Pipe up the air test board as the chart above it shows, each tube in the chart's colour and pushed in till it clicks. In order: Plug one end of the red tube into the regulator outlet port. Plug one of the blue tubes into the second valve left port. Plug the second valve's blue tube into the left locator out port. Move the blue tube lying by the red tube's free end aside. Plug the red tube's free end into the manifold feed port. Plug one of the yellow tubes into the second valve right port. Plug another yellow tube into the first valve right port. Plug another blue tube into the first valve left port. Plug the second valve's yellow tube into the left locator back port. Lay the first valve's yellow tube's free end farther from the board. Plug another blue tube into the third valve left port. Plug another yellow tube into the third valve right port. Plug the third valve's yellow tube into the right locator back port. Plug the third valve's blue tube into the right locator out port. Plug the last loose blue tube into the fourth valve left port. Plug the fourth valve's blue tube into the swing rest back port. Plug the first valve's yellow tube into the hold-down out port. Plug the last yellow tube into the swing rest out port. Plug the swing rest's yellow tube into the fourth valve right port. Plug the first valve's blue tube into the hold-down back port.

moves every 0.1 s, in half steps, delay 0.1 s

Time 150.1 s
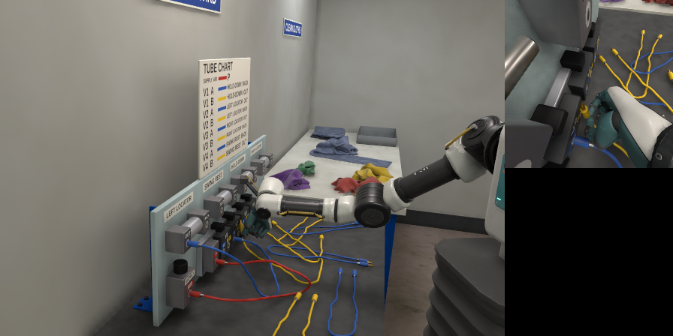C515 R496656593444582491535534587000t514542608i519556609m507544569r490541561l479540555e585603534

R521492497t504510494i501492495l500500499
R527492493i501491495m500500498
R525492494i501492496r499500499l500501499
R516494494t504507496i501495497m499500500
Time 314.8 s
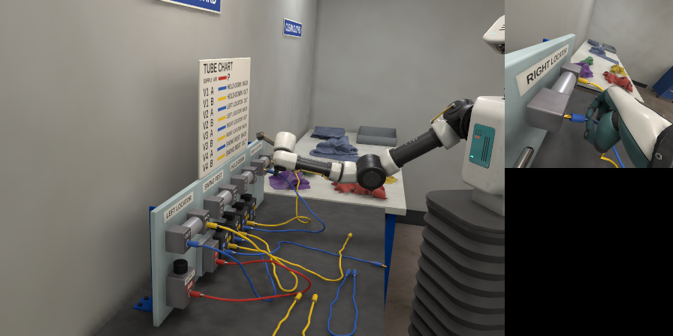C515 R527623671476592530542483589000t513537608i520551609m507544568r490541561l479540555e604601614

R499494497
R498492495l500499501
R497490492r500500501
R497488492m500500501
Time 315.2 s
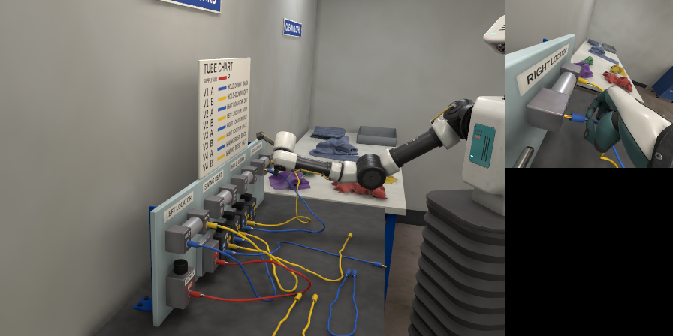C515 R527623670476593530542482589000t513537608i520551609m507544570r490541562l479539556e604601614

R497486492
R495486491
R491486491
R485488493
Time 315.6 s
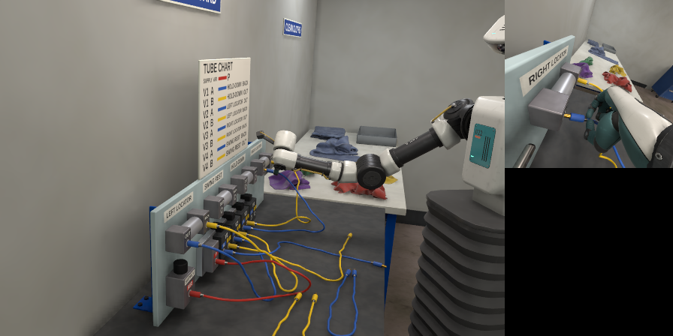C515 R527621669476593529542483589000t512537608i520551609m507544571r490541563l479539557e603601613

R477488496
R470488499i501493495
R467490500
R467494500t508507497
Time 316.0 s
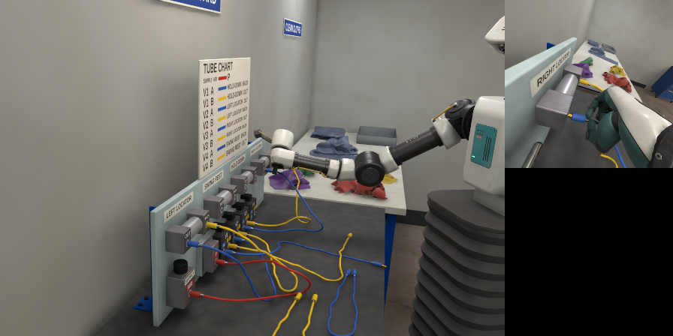C515 R525620669477593530543482589000t509538607i520552609m507544571r490541563l479539557e600597611

R467496500t509507497i501491495
R467500500i501491494m500500499
R470502504t510508497i502490494r500500499
R474502504
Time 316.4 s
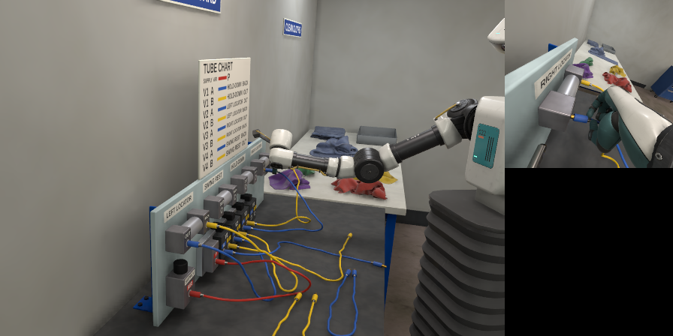C515 R524621669477593530543482589000t505540605i519553610m507544570r490541563l479539557e598595611

R480498504499498502500t513508497i503488492m500500499l500501499
R489496500
R499496497t513509496i503487491
R505496494
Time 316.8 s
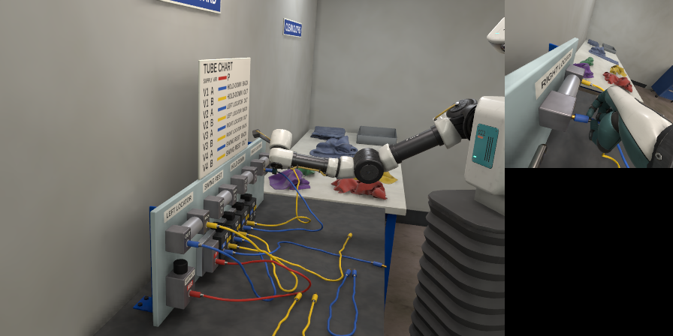C515 R524621669476593529543483589000t507540605i519553610m507544569r490541562l478540556e600597612

R508494493t512510496i503486491m500500499r500500499
hold
Rt511511495i503486490l501500499
Rt511512494i503485489m500500499
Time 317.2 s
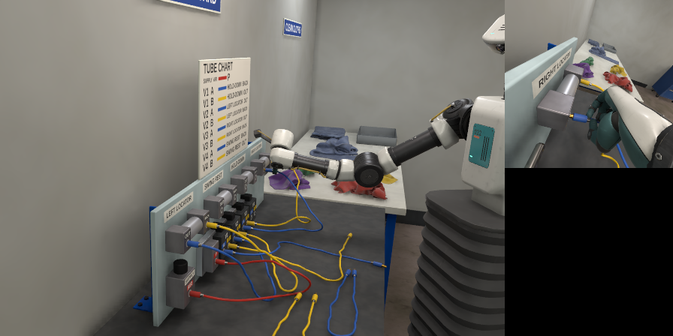C515 R524620669476593529543483589000t508540605i519552610m507544569r490541561l478540555e601599612

Rt511513494i503485488r499501499
Rt511513493
Rt511514493i503484487m500500499
Rr500500499
Rt509509495i502490491m500500501r500500501l500500501
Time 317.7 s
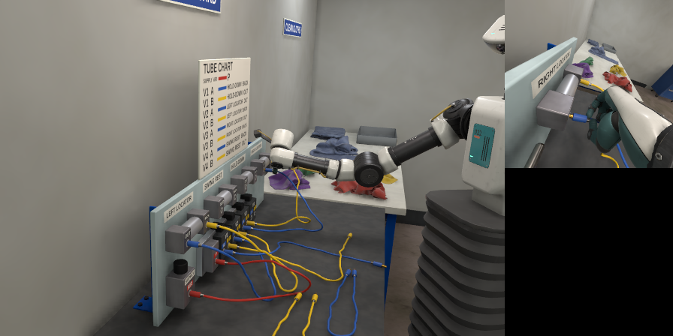C515 R525620669476593529543483589000t508540605i519552610m507544567r490541560l479540555e601599612

Rt507499499i500503496m499500505r500499503l500499502
Rt509491501i499512498m499500506r500498504l501498503
Rt507489503i498513499m500500505r500498503l501499503
Rt508488504i498511500r500500502l500500502
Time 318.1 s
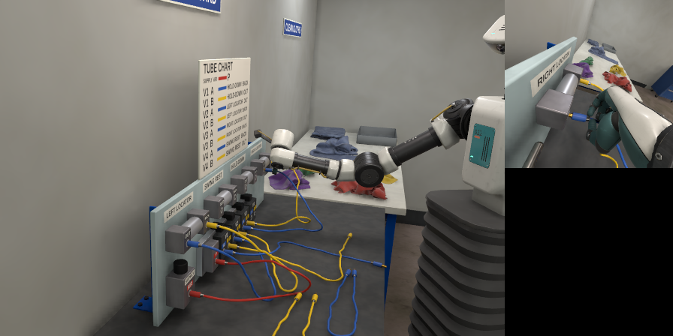C515 R525620668477593529542483589004t511533605i518561607m506544573r490539564l479538558e602599612

Rt509492501i499504500m500500501r500500502
Rt508496500l500500501
R503498499t502501499i500499500r500500501
Rt499503500
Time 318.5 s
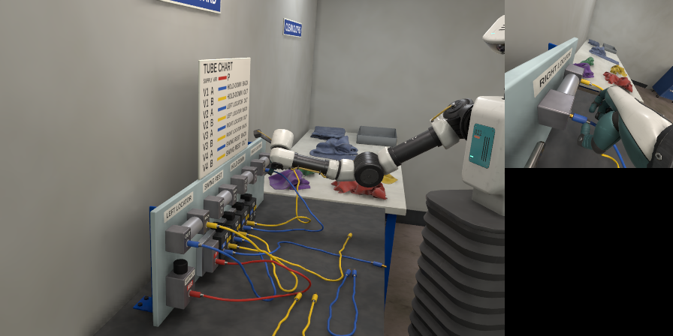C515 R524621669476593529542483589013t519526607i518565607m506544574r490540566l479539559e601599612

R508496497t498504499
Rt498503500
R507496499
Rt499502500
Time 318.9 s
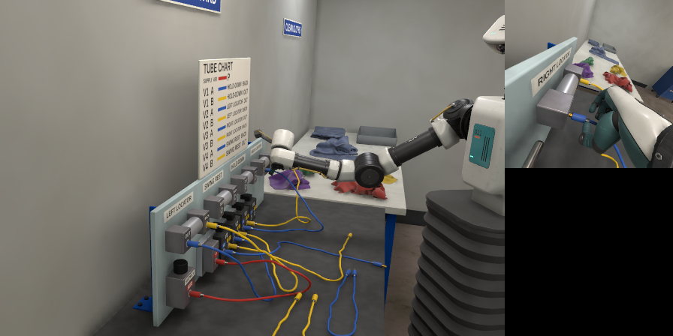C515 R525621669476593529542483589011t517529607i518565607m506544574r490540566l479539559e602599612

hold
Rt500502499
Rt500501499
hold
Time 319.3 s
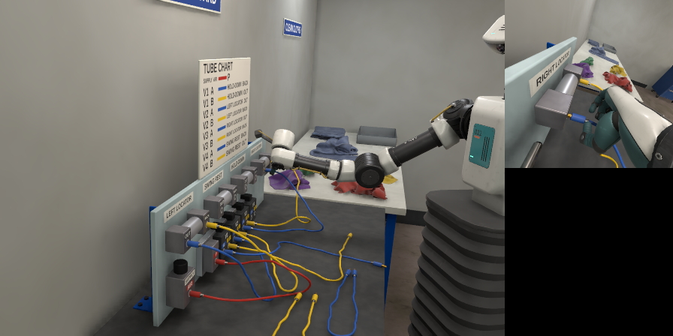C515 R525621669476593529542483589009t517530606i518565607m506544574r490540566l479539559e602600612

Rt501500500
R503496499501498503500
R503496497502492505500
R504496495503486508500
R506498496504480511500
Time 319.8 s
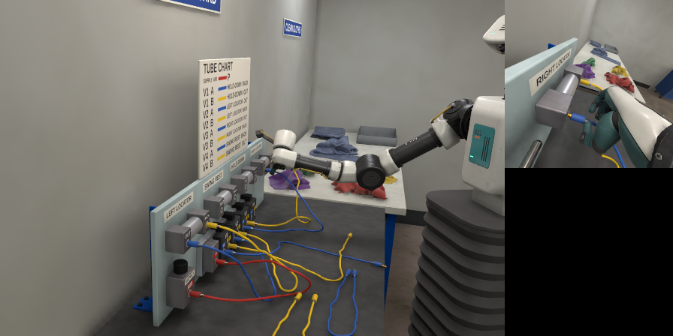C515 R525620668471591529537483591010t517530606i518565607m506544574r490540566l479539559e605602613

R504500495504480511500t500499500
R504502495505482509500
R502502495503488508500
R502502496
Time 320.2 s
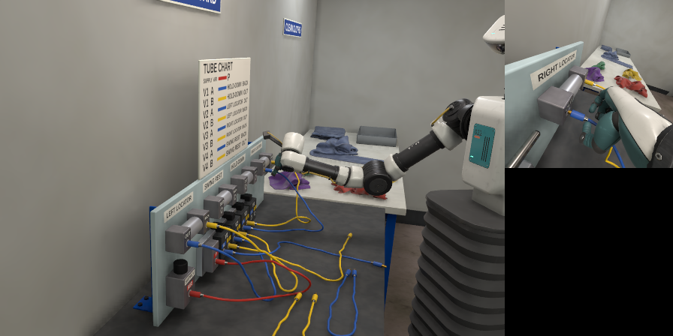C515 R525621668462589527528483594010t517529606i518565607m506544574r490540566l479539559e611608616

R501498498501496503500
R503498499500498500500
hold
R503496499
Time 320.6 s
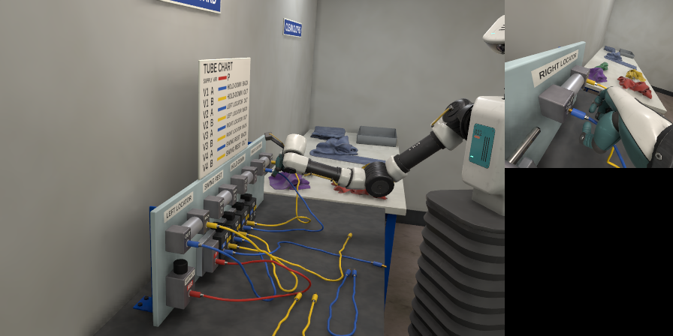C515 R525622668462589527527483595010t517529606i518565607m506544574r490540566l479539559e612609617

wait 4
R505494498
R510494498
R510494498
hold
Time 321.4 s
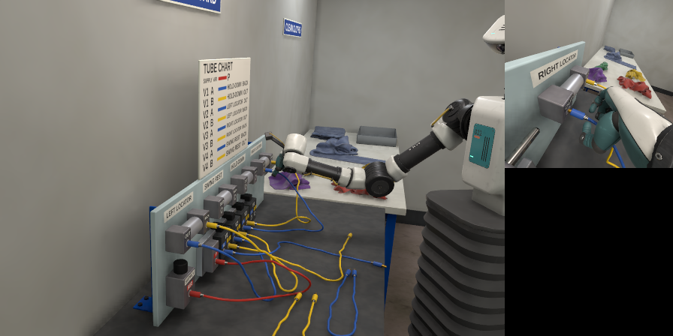C515 R526622668462589527527483595010t517529606i518565607m506544574r490540566l479539559e613609617

hold
Rt500505500i500496500
hold
Ri500495500
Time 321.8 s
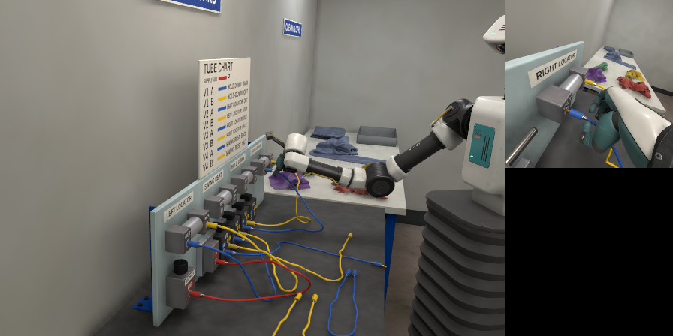C515 R526622668462589527527483595005t517533606i518562608m506544574r490540566l479539559e613609617

Ri500495500
hold
Rt500502500i500495500
Rt500503500i500495500
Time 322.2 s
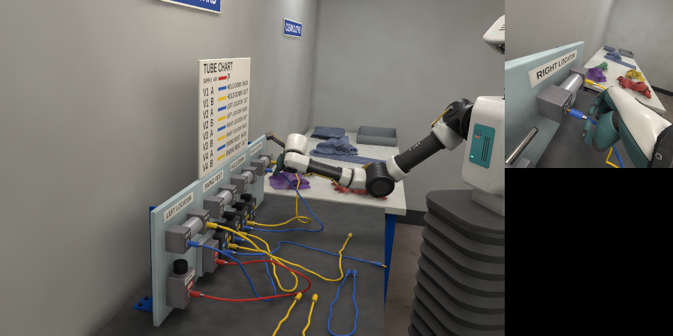C515 R526621668462589527527483595002t517534607i518558608m506544574r490540566l479539559e613609617

Rt500503500i500495500
Rt501503500i501495500
Rt501504499i501495499
Ri501495498
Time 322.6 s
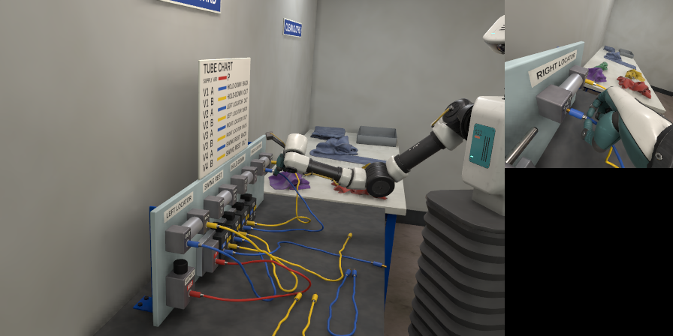C515 R526621668462589527527483595000t517535607i519553609m506543574r490540566l479539559e613609617

Rt500500499i500495498
R501496498t501505497i501495497
Rt502515491i503487491m500500497r500501498l500501498
Rt502518490i503486489r500500497l501500497
Rt501513493i502489493m500500497r500500497l501501497
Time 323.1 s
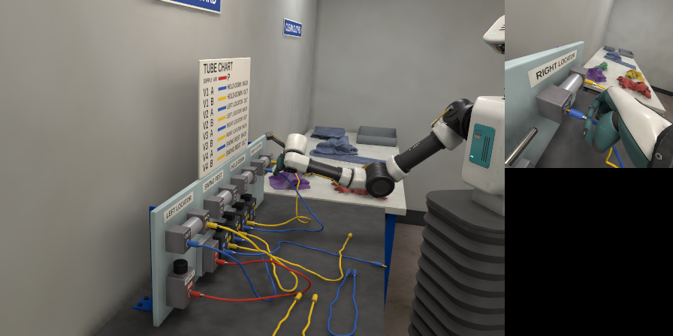C515 R526622668462589527527483595000t517536606i519552608m506544572r490540564l479539558e613609617

Rt501509495i501492495m500500497r500500497l501501497
Rt501506497i501495497m500500497r500500497l500500498
Rt500505498i499496498r500501498l500501499
Rt500506497i498495497
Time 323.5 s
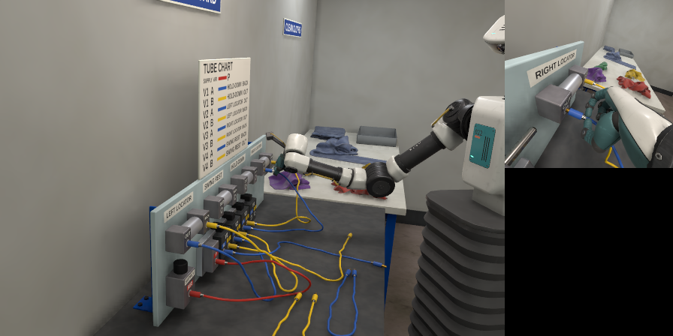C515 R526621668462588527527483595000t518536607i521552608m506544568r490540561l479540555e613609617

Rr500501500
Rt501505497i501495497m500500501l500499501
R498494499t501506497i500495497r500500501
R492492499
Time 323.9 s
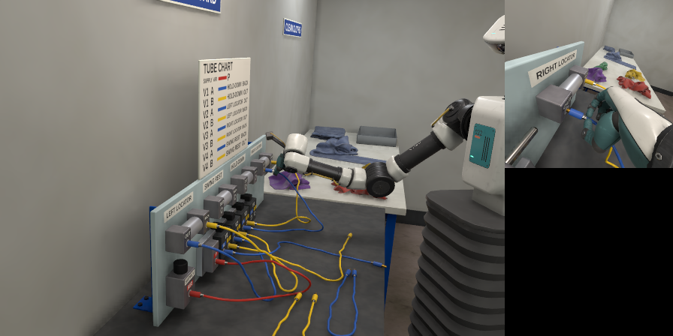C515 R526621668462589527527483595000t518536607i520552608m506544569r490541561l478540555e613609617

R486490498t500507497i500494497m500500501
R478492499t501505498i501495498
R477494503m500500501r500500501l501500501
R476496504t502506497i501495497
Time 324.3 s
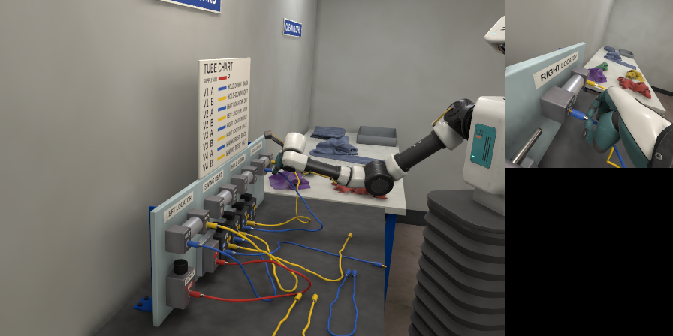C515 R524621668462589527527483595000t514536606i520552609m506543570r490541562l479539556e610607616

R479500503i501494496
R482504505t504507497i501493496
R485502504t504508497i501492496
R482502505i501492496r500500499l500500499
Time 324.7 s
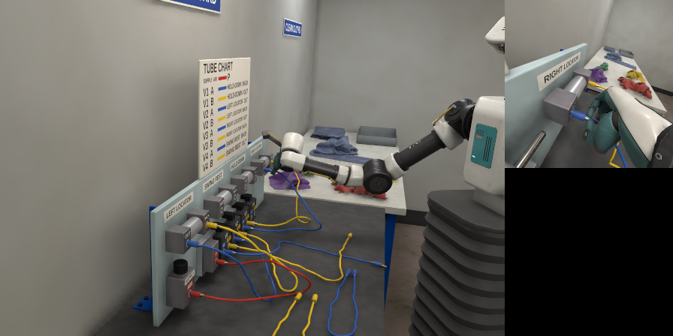C515 R523621669462588527527483595000t514536605i519552608m506543570r490541562l479540557e609606616

R488502503t504509497m500500499
R501500498i502491495
R509500495t504510496i502490495
R516498494t504511495i502490494
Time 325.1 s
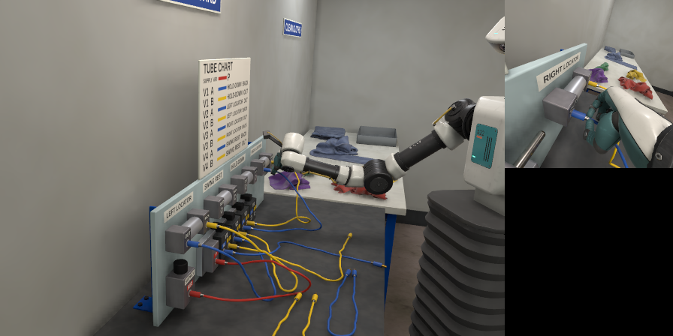C515 R523621668461588527527483595000t514536606i519552608m506543569r490541562l479540556e610607616

R517498492i502489494m500500499r500501499
R514496493t504512494i502489493l500501499
Rt504513494
Rt504513493i502488492
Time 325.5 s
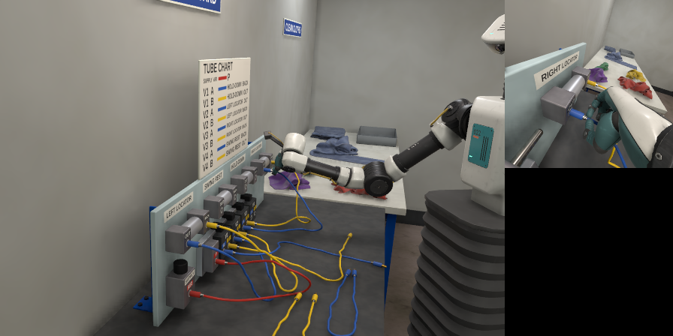C515 R524621668462588527527483595000t515536606i520552608m506543568r490541561l478540555e612608617

Rt504514493i502487491
Rt504515492m500500499r499500499
Ri503486490
Rt505515491l500500499
R508498497t505510494i502492493m500500501r500500501l501500501
Rt504501498i500504498m500501503r500499503l500500502
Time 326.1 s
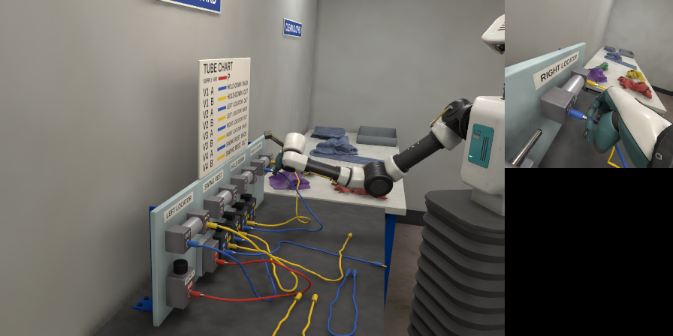C515 R524621668462588527527483595000t515536606i519552608m506543568r490541560l479540555e612608617

R505498498t503494501i498512499m500501504r501498504
Rt502492502i498513500m500501504r500498504l500500502
R503494499t500492502r500500502
Rt500497499i500503500m500500502r500500502l500500502
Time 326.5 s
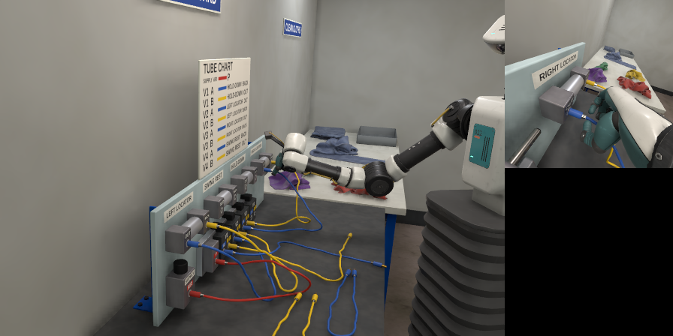C515 R525621668462588527527483595010t518529608i518565607m507545572r490539565l478540557e612608617

R500494500r500501501
R503492499t500501499i500499500
R509482495m500499501l501499501
R517470492502502501500
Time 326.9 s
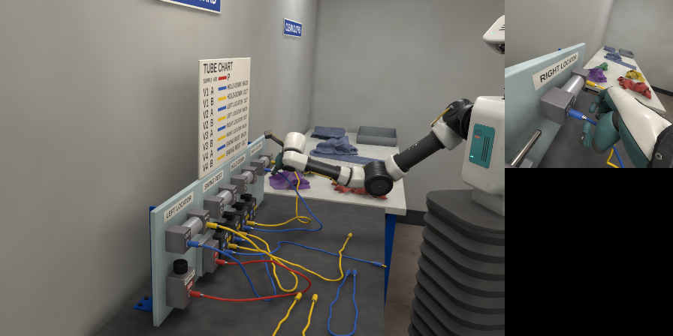C515 R525620668462589527527483595010t518529606i518565607m507544573r490540566l478540559e612608617

R529446485501504503500
R540434470501508503500
R557458438499518506500
R566502413496526509500
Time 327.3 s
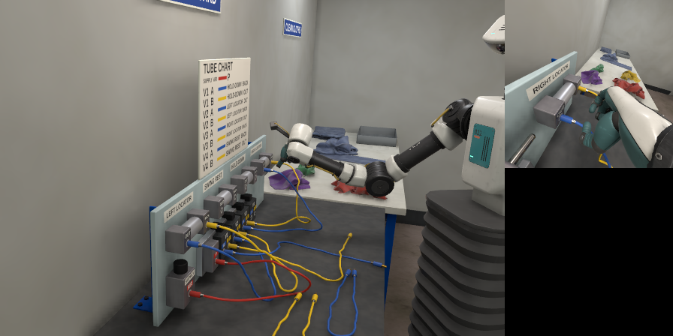C515 R532610662461587530533483593010t518529606i518565608m507543574r490540566l479540559e613610616

R555538422497524507500
R537550448497516503500
R521544474497510501500
R512526488
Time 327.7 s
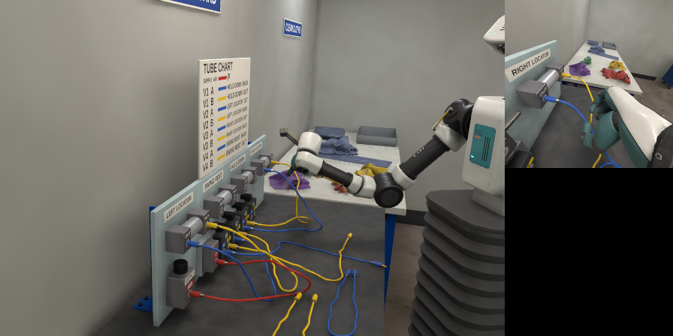C515 R540618651462587532545487588010t518529607i518565607m507543574r490540566l479540559e618616608

hold
hold
R502496496
hold
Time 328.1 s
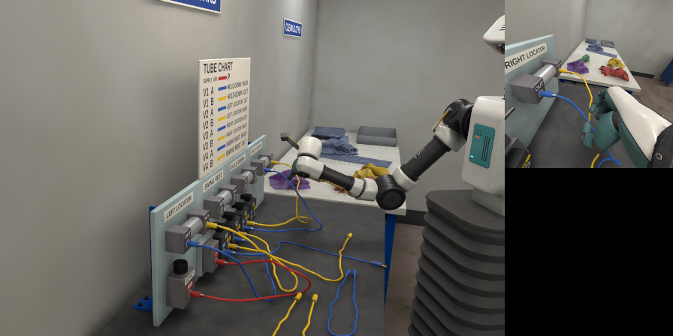C515 R541620650462587532546487588010t518529607i518565607m507543574r490540566l479540559e619617608

hold
hold
B500502499
B501506496
B502513492
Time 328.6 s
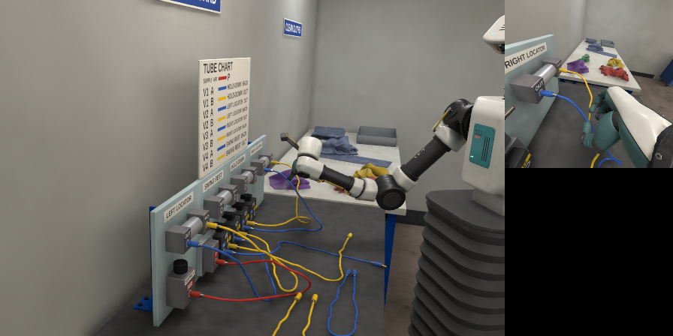C515 R541620651463587532546487588010t518529607i518565607m507543574r490540566l479540559e619617607

R503494493500500500500 B502521488
R501494492 B503529484
B504535480
B506542476
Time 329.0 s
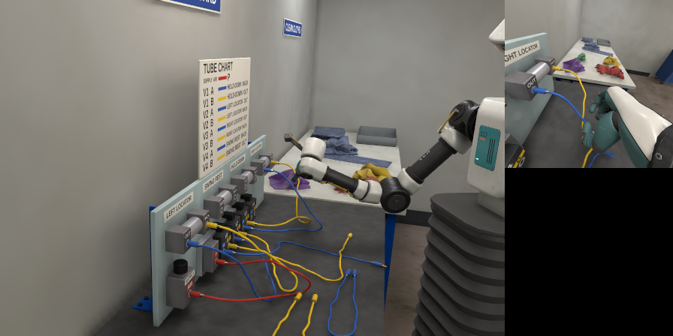C515 R547620643464587534551487585010t518529607i518565607m507543574r490540566l479540559e622617597

B506548473
B507552470
B508557467
B509562464
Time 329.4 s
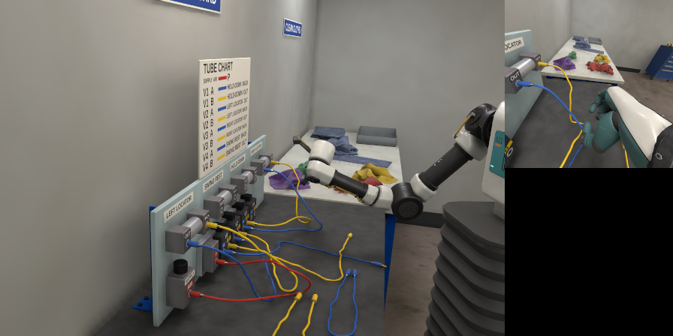C515 R557620632468587537558487580010t518529607i518565607m507543574r490540566l479540559e627617580

B509565463
B510568461
B510570459
B511572458
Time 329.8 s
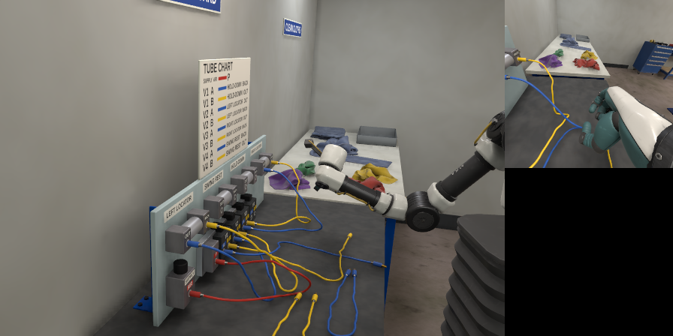C515 R568620615472587541567487573010t518529607i518565607m507543574r490540566l479540559e631617556

R501498498 B511573458
B511573458
B510573458
B510570459
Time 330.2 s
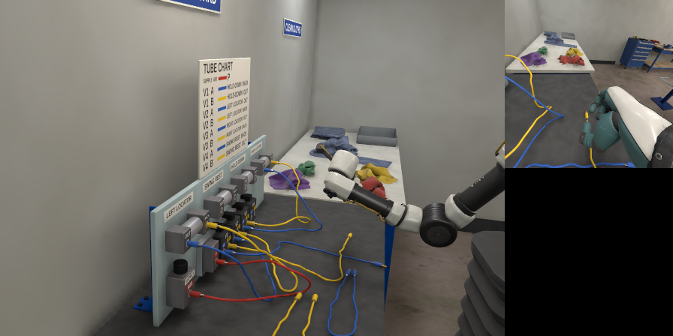C515 R577620596478587544576487564010t518529607i518565607m507543574r490540566l479540559e633617530

B510569460
B509565462
B508561465
B508558466
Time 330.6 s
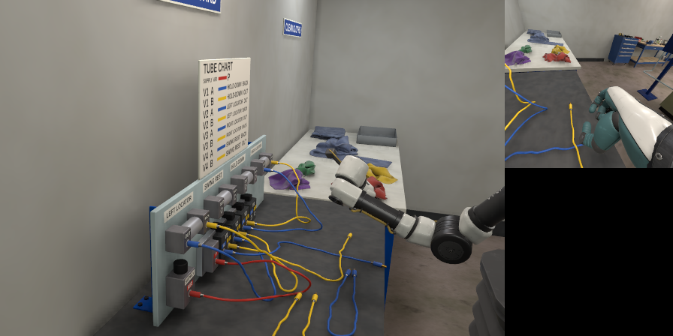C515 R582620581482587546582487556010t518529607i518565607m507543574r490540566l479540559e631617507

B508553469
B507548472
B505541476
B504535480
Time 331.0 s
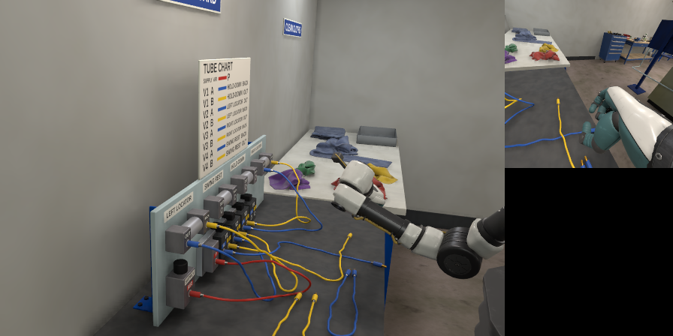C515 R586620567487587548587487548010t518529607i518565607m507543574r490540566l479540559e628617490

B503529484
B502521488
B502514492
B501507496
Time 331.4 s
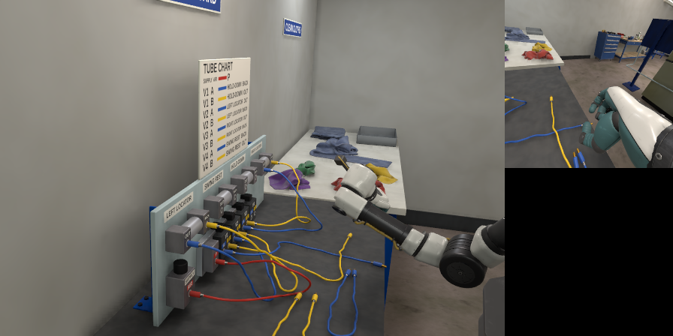C515 R587620562488587548588487546010t518529607i518565607m507543574r490540566l479540559e626617482

hold
hold
hold
hold
